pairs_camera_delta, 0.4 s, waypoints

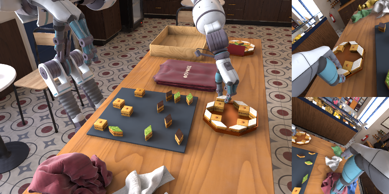R -198 -127 668, 5 84 54, 79 30 -53, 119, tips 21 -14 152, 30 130 154, 6 130 155. L 350 0 1084, 5 84 54, -40 -48 78, 12, tips 21 -34 153, 23 -79 155, 9 -54 81. Base. Camera 652, -5 -84 -54

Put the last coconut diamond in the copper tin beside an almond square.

R: position x=+0 y=+0 z=+0 | L: position x=+0 y=+8 z=+4 rotation rx=+0.3 ry=+0.7 rz=-0.1 grip=+2 thumb thumb_x=+0 thumb_y=+1 thumb_z=+0 index index_x=+0 index_y=-2 index_z=+0 middle middle_x=+0 middle_y=+1 middle_z=+0 | base forward=+0 left=+0 turn_left=+0.0
